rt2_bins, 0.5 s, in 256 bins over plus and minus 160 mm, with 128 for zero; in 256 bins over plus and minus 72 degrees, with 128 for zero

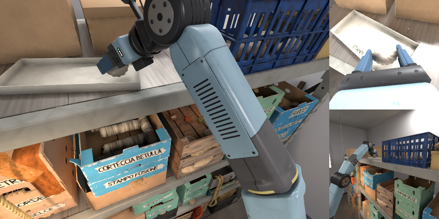R 477 600 1638, 21 77 -61, 97 -26 1, 67. Camera 143 339 1836, 71 25 -66, 37 -93 4

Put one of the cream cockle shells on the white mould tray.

0 131 143 115 127 129 129 83
